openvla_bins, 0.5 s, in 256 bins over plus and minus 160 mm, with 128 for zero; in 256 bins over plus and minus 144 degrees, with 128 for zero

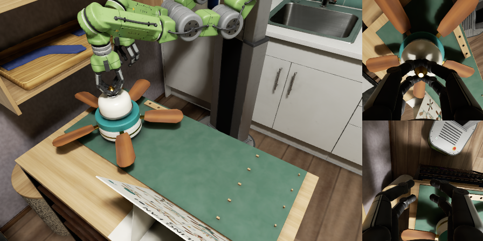R -249 -278 1237, 3 72 69, 89 29 -35, 31, tips 18 -24 146, 18 23 146, -18 23 146, -18 -23 146. L -246 -113 948, 2 72 69, 94 -25 23, 0, tips 19 4 145, 18 -7 146, -18 -8 144, -18 3 144. Base. Camera 786, -3 -72 -69

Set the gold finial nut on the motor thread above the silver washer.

128 128 128 128 128 128 63 128 128 128 128 128 128 128 128 128 128 128 128 127 129 127 129 168 167 0 128 128 128 128 128 128 128 128 128 128 128 128 128 128 128
